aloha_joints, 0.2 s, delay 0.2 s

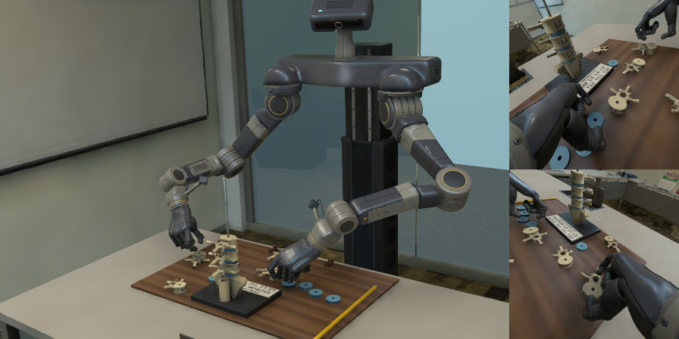R joints 70 45 -76 77 82 -67 -26, 488 -249 48, -20 37 -91, 88 47 0, 27, tips 16 18 107, 16 76 107, 6 44 74, -10 40 66, -21 39 59. L joints 53 55 -99 85 79 -41 3, 483 74 34, -22 -36 -91, -85 52 0, 29, tips 16 -17 107, 16 -78 108, 6 -43 74, -10 -40 66, -22 -39 60. Torso joints 557. Base. Camera 1765 1023 780, -75 -61 -27, -62 78 -6
[0.918, 0.955, -1.728, 1.483, 1.372, -0.709, 0.050, 0.30, 0.016, -0.017, 0.107, 0.016, -0.078, 0.108, 0.006, -0.043, 0.074, -0.010, -0.040, 0.066, -0.022, -0.039, 0.060, 1.219, 0.788, -1.334, 1.346, 1.431, -1.177, -0.455, 0.28, 0.016, 0.018, 0.107, 0.016, 0.076, 0.107, 0.006, 0.044, 0.074, -0.010, 0.040, 0.066, -0.021, 0.039, 0.059, 0.557, 0.000, 0.000, 0.000]

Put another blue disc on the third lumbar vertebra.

[0.920, 0.934, -1.735, 1.463, 1.372, -0.697, 0.025, 0.30, 0.016, -0.016, 0.106, 0.016, -0.077, 0.107, 0.006, -0.044, 0.073, -0.010, -0.040, 0.066, -0.021, -0.039, 0.060, 1.219, 0.789, -1.334, 1.346, 1.431, -1.177, -0.455, 0.28, 0.016, 0.018, 0.107, 0.016, 0.076, 0.107, 0.006, 0.044, 0.074, -0.010, 0.040, 0.065, -0.021, 0.039, 0.059, 0.557, 0.000, 0.000, 0.000]
